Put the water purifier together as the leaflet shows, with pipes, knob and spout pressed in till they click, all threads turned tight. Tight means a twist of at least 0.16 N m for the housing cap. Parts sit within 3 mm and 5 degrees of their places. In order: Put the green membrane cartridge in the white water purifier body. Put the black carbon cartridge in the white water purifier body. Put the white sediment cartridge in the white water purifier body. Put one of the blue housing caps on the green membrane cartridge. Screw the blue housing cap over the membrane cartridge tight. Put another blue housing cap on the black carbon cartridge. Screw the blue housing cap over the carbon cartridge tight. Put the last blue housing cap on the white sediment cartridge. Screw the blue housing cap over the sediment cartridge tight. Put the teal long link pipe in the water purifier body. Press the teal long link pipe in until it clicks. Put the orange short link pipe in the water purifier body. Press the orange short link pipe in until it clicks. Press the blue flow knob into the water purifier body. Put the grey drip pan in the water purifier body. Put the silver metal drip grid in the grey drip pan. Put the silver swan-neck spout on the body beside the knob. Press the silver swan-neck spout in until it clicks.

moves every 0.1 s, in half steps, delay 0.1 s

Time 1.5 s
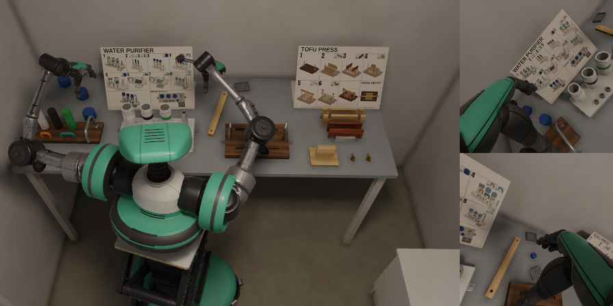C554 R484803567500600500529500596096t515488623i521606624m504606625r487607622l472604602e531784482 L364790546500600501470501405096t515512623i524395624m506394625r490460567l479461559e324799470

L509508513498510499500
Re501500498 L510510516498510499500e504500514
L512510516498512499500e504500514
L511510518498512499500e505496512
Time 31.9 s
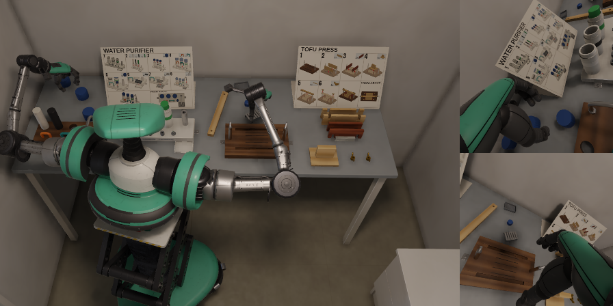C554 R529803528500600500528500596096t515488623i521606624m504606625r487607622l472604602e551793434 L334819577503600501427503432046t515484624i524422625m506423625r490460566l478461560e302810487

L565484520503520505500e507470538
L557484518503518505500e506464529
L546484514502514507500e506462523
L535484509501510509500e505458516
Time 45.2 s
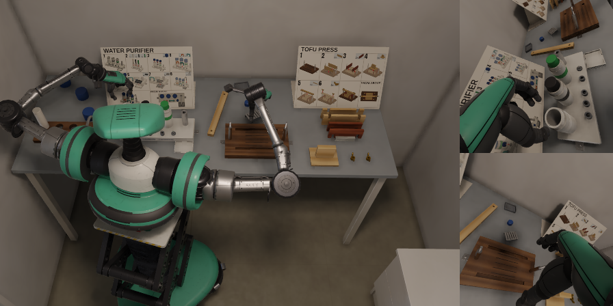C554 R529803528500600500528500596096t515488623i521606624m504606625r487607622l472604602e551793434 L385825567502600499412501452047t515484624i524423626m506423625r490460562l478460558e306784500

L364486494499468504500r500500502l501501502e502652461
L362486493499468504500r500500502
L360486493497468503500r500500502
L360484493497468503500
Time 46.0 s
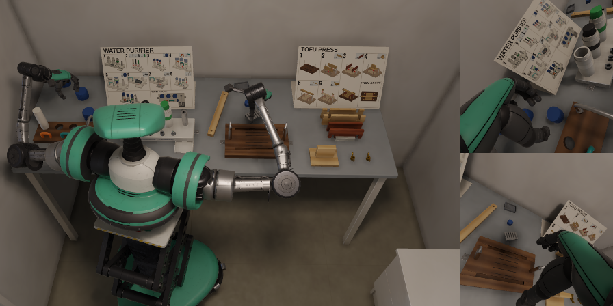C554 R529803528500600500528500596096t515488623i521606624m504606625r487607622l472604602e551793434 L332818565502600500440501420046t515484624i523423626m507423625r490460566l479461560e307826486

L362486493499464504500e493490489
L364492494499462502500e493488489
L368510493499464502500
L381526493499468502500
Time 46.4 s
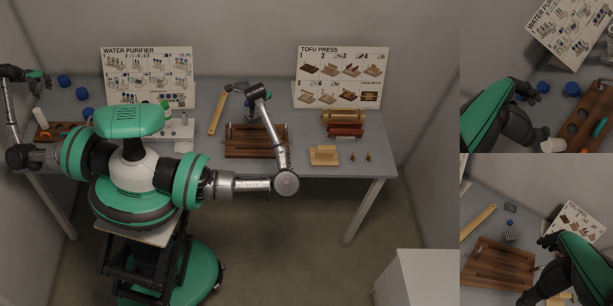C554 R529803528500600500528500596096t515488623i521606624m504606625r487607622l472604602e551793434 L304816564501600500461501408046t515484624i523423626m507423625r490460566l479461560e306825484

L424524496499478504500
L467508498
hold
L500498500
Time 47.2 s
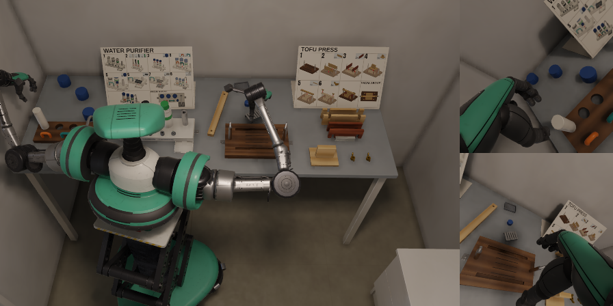C554 R529803528500600500528500596096t515488623i521606624m504606625r487607622l472604602e551793434 L291820564500600500473500404046t515484624i523423626m507423625r490460566l479461560e306826483

L525488522504508501500
L535484530503512503500
L543480538503514503500e499484525
L550476542505518504500e501482532
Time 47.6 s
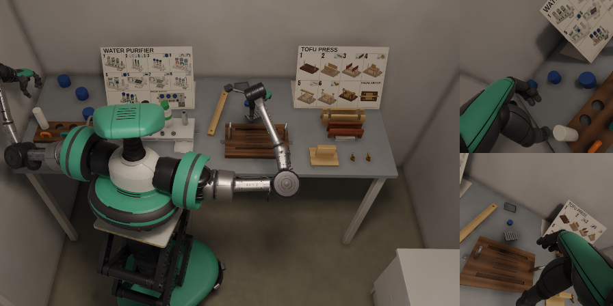C554 R529803528500600500528500596096t515488623i521606624m504606625r487607622l472604602e551793434 L297817569498600501466501406046t515484624i523423626m507423625r490460566l479461560e305824485

L559472547507520504500e501478532
L567468548506522506500e499468531
L570468544506522508500e499466531
L573466543505522510500e499460531
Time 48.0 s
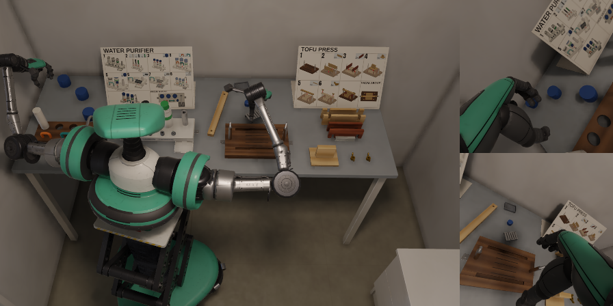C554 R529803528500600500528500596096t515488623i521606624m504606625r487607622l472604602e551793434 L309812578495600505454502411046t515484624i523423626m507423625r490460566l479461560e305819491

L574466539505522510500e499456529
L569466536505520510500e499452525
L563470528505518510500e497450516
L554474523505516510500e496446511
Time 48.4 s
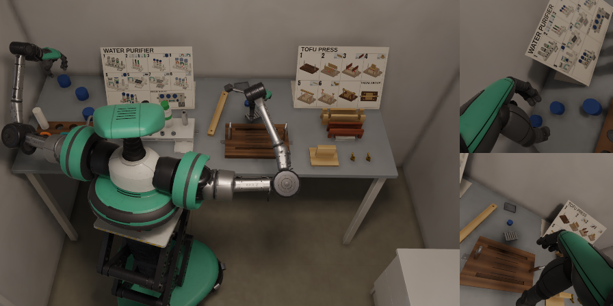C554 R529803528500600500528500596096t515488623i521606624m504606625r487607622l472604602e551793434 L322805585488599509442500419046t515484624i523423626m507423625r490460566l479461560e305809497

L545476516503514511500e498446508
L531482509501510511500e496446499
L515486505500506508500e493448489
L500492500498500506500e492450479
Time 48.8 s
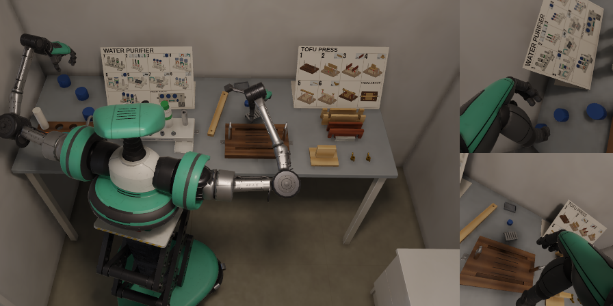C554 R529803528500600500528500596096t515488623i521606624m504606625r487607622l472604602e551793434 L330802588481598511435496424046t515484624i523423626m507423625r490460566l479461560e304798498

L483496493498496506500e493452475
L470506489497492503500e492458464
L457504485498488499500e491462455
L446510477497486497500e491462447
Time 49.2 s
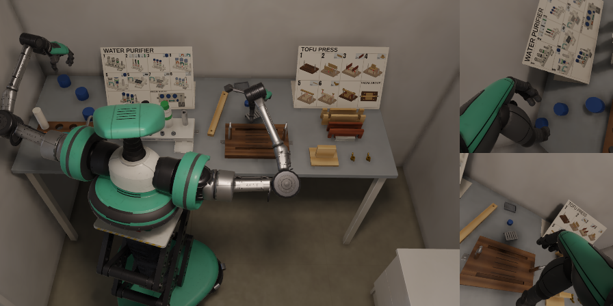C554 R529803528500600500528500596096t515488623i521606624m504606625r487607622l472604602e551793434 L326802586477597509438492422046t515484624i523423626m507423625r490460566l479461560e303788493

L438516470497484495500e492472445
L433522465497482495500e492482445
L434524463497480491500e494490446
L435526461497478489500e495490448
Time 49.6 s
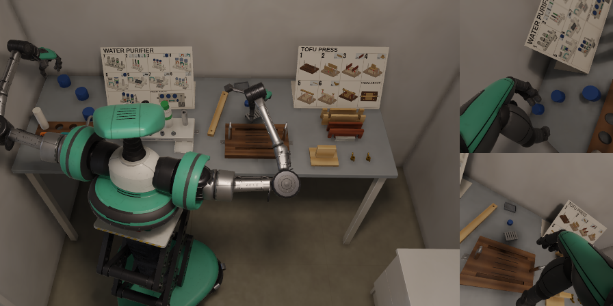C554 R529803528500600500528500596096t515488623i521606624m504606625r487607622l472604602e551793434 L313805580480598505448493415046t515484624i523423626m507423625r490460566l479461560e301782482

L435532461497478489500e496498451
L439530460500480487500e496504451
L445534460500482487500e497508455
L453532463500482487500e498510460
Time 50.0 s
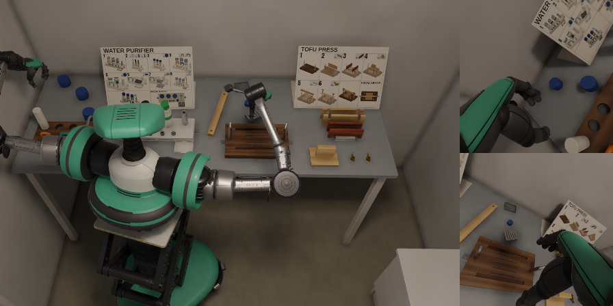C554 R529803528500600500528500596096t515488623i521606624m504606625r487607622l472604602e551793434 L301812572489599501460497408046t515484624i523423626m507423625r490460566l479461560e300782471

L462530467500484487500e499508468
L469526472499488489500e500510473
L475522478499490491500e501510477
L482516484500492494500
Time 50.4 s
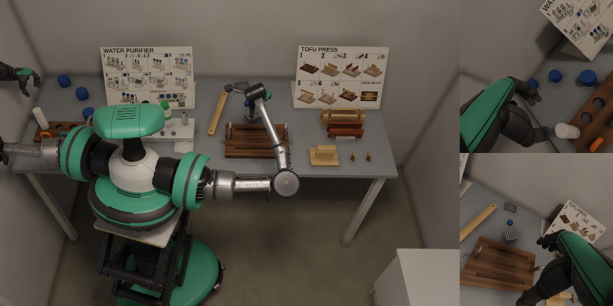C554 R529803528500600500528500596096t515488623i521606624m504606625r487607622l472604602e551793434 L293818566497600500469499405046t515484624i523423626m507423625r490460566l479461560e300784464

L489512488499494496500
L495504494
hold
hold
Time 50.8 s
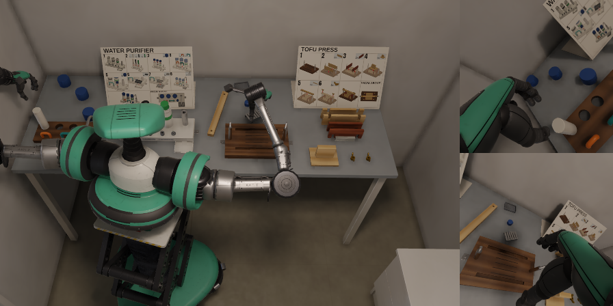C554 R529803528500600500528500596096t515488623i521606624m504606625r487607622l472604602e551793434 L291820564500600500473500404046t515484624i523423626m507423625r490460566l479461560e300784461

L500504500
L500528500
L501556498
L500572500
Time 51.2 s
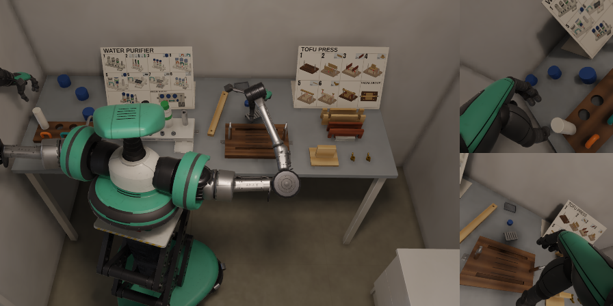C554 R529803528500600500528500596096t515488623i521606624m504606625r487607622l472604602e551793434 L291823564500600500472500404046t515484624i523423626m507423625r490460566l479461560e300785461

L498570499
L500546500
hold
hold
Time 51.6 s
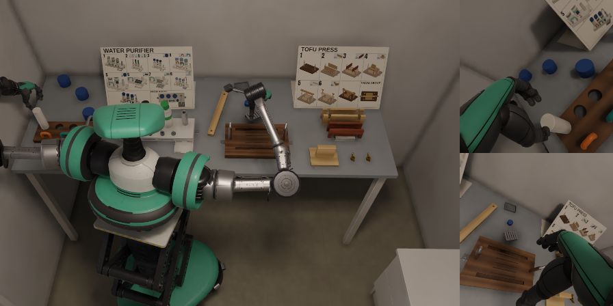C554 R529803528500600500528500596096t515488623i521606624m504606625r487607622l472604602e551793434 L291835564500600500472500404046t515484624i523423626m507423625r490460566l479461560e300786460

hold
L490520497501500498500
L485542495
L487550496
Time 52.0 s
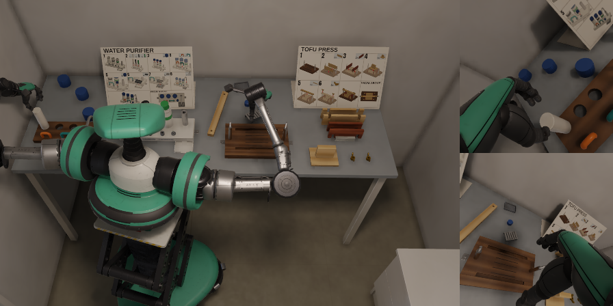C554 R529803528500600500528500596096t515488623i521606624m504606625r487607622l472604602e551793434 L290837563501600500473500404046t515484624i523423626m507423625r490460566l479461560e300786460

L494544498
L499536498502500501500
L501528498
L501514498
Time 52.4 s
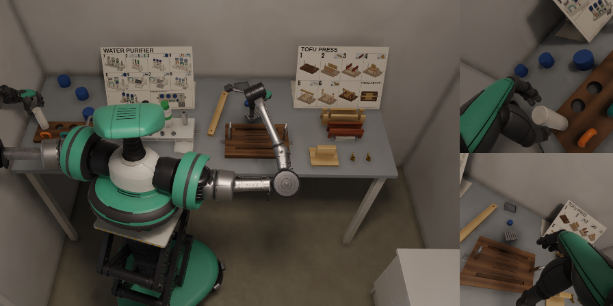C554 R529803528500600500528500596096t515488623i521606624m504606625r487607622l472604602e551793434 L289846563501600500472501404046t515484624i523423626m507423625r490460566l479461560e299787460

L500506500
hold
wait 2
Lt500495500i500506500m500505500
hold
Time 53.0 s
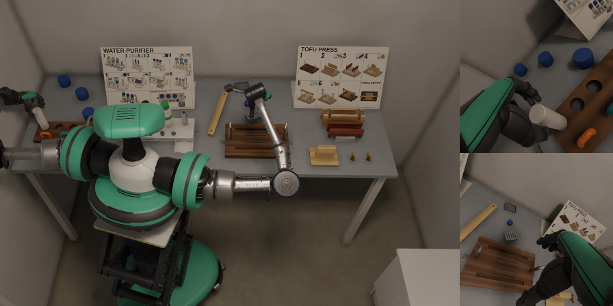C554 R529803528500600500528500596096t515488623i521606624m504606625r487607622l472604602e551793434 L289847563501600501472501404046t515484624i523423626m507423625r490460566l479461560e299788460

Lt500495500i500506500m500505500
Lt500496500i500506500m500505500
Lt500496500i500506500m500505500
Lt500496500i500506500m500505500
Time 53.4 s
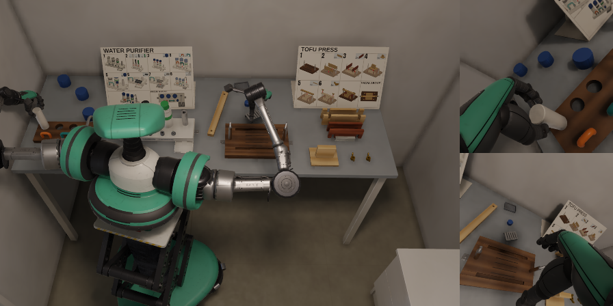C554 R529803528500600500528500596096t515488623i521606624m504606625r487607622l472604602e551793434 L289847563501600501472501404034t515479624i523430626m507429625r490460566l479461560e299788460

Lt499500500i500501499m500505500
Lt500493498i500504498m500502499l500500499
Lt501481495i499509497m499506497r500500498l500500498
Lt503471491i498514496m499510495r500500497l501500497
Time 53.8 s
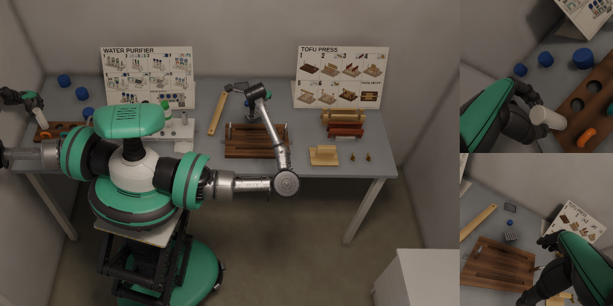C554 R529803528500600500528500596096t515488623i521606624m504606625r487607622l472604602e551793434 L289847563500600501472501404031t515479625i524433625m507433626r490460566l479461560e299788460

L500480500t503471491i498515496m499512495
L500446500500502500500m500512495r500500497l501499497
L504410499500510500500r500500497
L515384500500522500500l500500498
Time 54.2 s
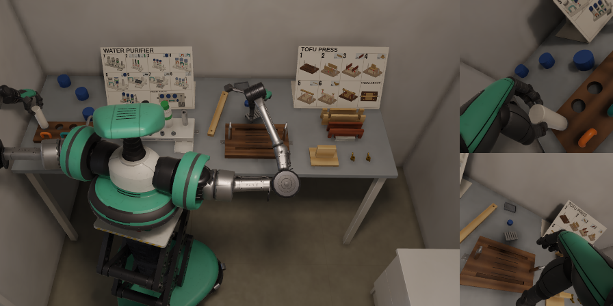C554 R529803528500600500528500596096t515488623i521606624m504606625r487607622l472604602e551793434 L289843563501600501472501404028t515476624i524434625m506433625r490460563l479461557e299787460

L533376502500532500500r500500497l500500498
L554380502500536500500
L580398504498538499500t504472491r500499497l500499498
L603420504498538499500
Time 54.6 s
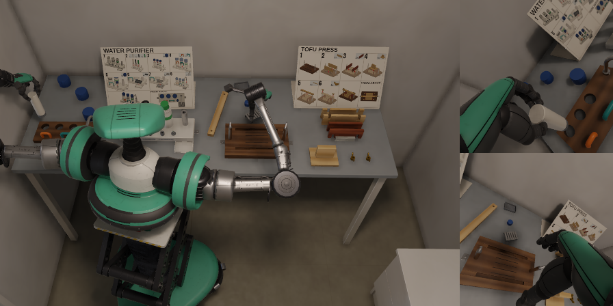C554 R529803528500600500528500596096t515488623i521606624m504606625r487607622l472604602e551793434 L295820563500600501455501411028t514476624i524434625m507433625r491460559l479460554e299786463

L620444505498538499500
L628464506500534500500i497515495r499499499l500499498
L632478507500532500500
L632484505500530500500
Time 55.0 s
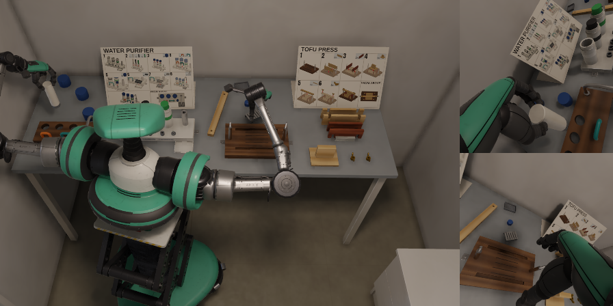C554 R529803528500600500528500596096t515488623i521606624m504606625r487607622l472604602e551793434 L318807564500600500434500425028t515476624i524434625m507433625r490459557l479459552e299787470

L632488505499530498500r500499499
L632488507499528498500
L634488508501528498500
L634486508500530500500
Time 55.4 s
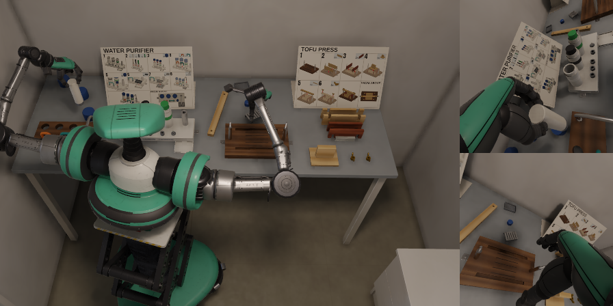C554 R529803528500600500528500596096t515488623i521606624m504606625r487607622l472604602e551793434 L344804565500600500420500440028t515476624i524434625m507433625r490458556l478459551e300789481

L632488505500532500500
L632492507501534498500
L630504506501534498500e549524601
L624522507500534500500e552520589
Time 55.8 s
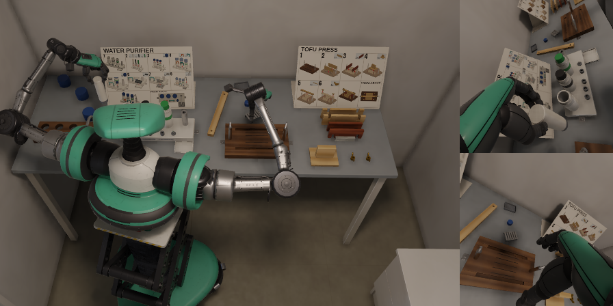C554 R529803528500600500528500596096t515488623i521606624m504606625r487607622l472604602e551793434 L371802567500600500409500459028t515476624i524434625m507433624r490458556l478459551e306794501

L595526504500526500500e541514563
L549516503
hold
L496498499t505472491r500499499
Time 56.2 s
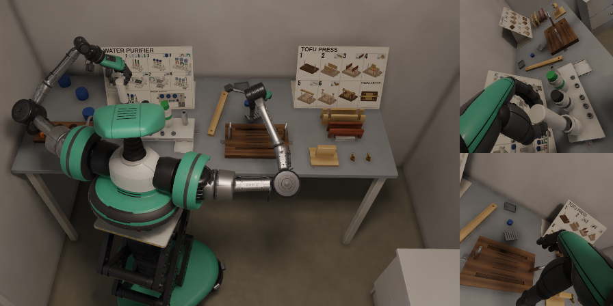C554 R530803528500600500528500596096t515488623i521606624m504606625r487607622l472604602e551794434 L391806567499600499403499476028t515476624i524434625m507433624r490458556l478459551e314798514

hold
hold
hold
L502516501496500499500
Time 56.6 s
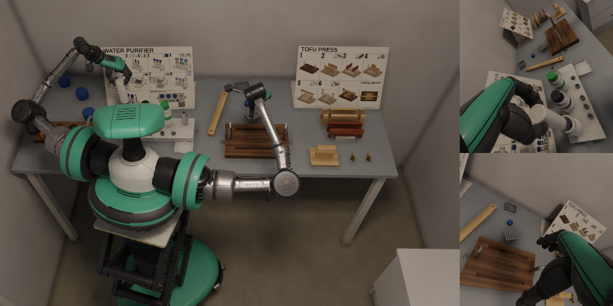C554 R529803528500600500528500596096t515488623i521606624m504606625r487607622l472604602e551793434 L390806567500600500403500476028t516476624i524434625m507433624r490457556l478459551e314798514

L502532501494500498500
L500534500
L500528500
L500542500
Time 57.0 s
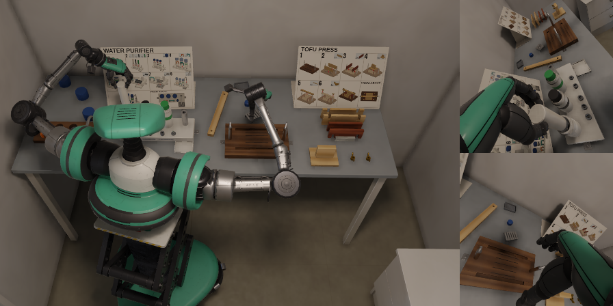C554 R529803528500600500528500596096t515488623i521606624m504606625r487607622l472604602e551793434 L391811567500600497403500476028t516476624i524434625m507433624r490457556l478459551e313799513

L501564498
L500578500
L500580500
L500580500
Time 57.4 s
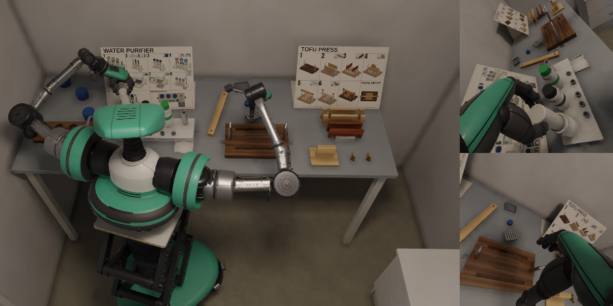C554 R529803528500600500528500596096t515488623i521606624m504606625r487607622l472604602e551793434 L391822567500600497403500476028t516476624i524434625m507433624r490457556l478459551e311800510

L501576498501500498500
L500558500
L500536500
L500514500500500500500
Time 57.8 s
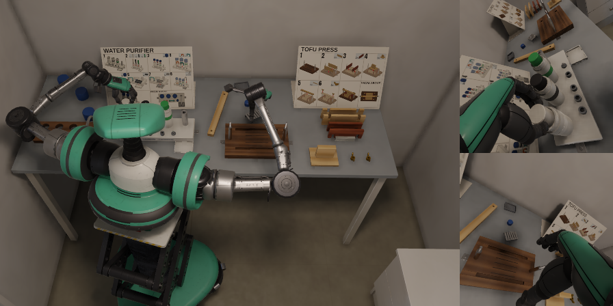C554 R529803528500600500528500596096t515488623i521606624m504606625r487607622l472604602e551793434 L390837567501600497403500476028t516476624i524434625m507433624r490457556l478459551e309802507

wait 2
L500502500
hold
Lt501485496i499508498m500506498
L500504500t500501500i500501500m500501500
Li500499500m500499500
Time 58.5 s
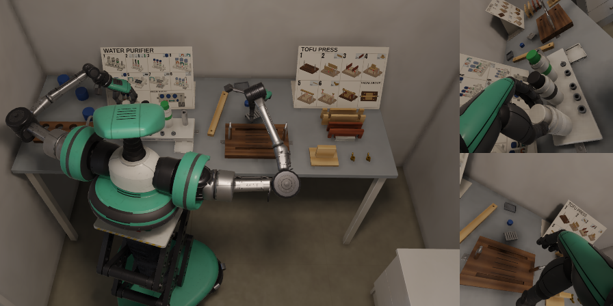C554 R529803528500600500528500596096t515488623i521606624m504606625r487607622l472604602e551793434 L390839567501600497403500476029t516477624i524434625m507433624r490457556l478459551e309802506

Lt500501500i500498500m500498500
L500502500t500501500i500497500m500497500
L500498500t500502500i500497500m500497500
L500484500500498500500t500507500i500490500m500491500r500501504l500500502
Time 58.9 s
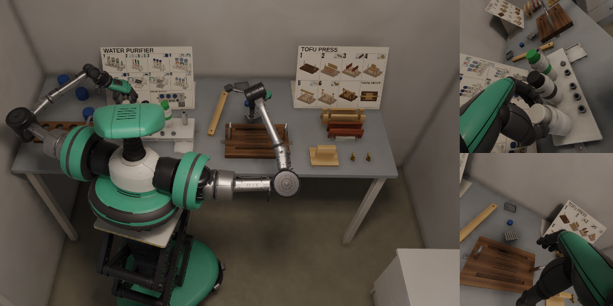C554 R529803528500600500528500596096t515488623i521606624m504606625r487607622l472604602e551793434 L390840567501600497403500476034t516480624i524431625m507431624r490457556l478459551e309802506

L498460501500496500500t500511500i500486500m500486501r500501503l500501503
L476454516500482500500t499514500i500483500m500484501r500502507l501502506
L443468541500462500500t499510500i500489500r500501504l500501504
L414494562499442502500
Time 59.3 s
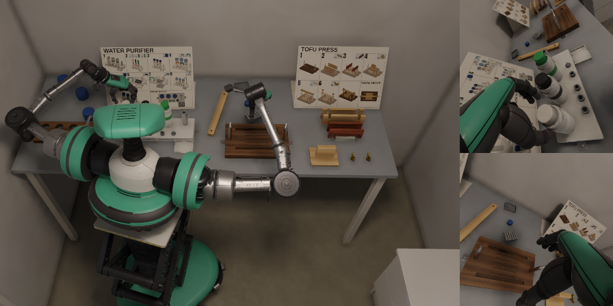C554 R530803528500600500528500596096t515488623i521606624m504606625r487607622l472604602e551793434 L388833570501600497405500468062t515492624i524415626m507415625r490459561l479460555e309801506

L401514572501430502500r500500502l500500502
L396526573501428502500
L396532573501434502500r500500502
L398534573501438502500r500500502l500500502
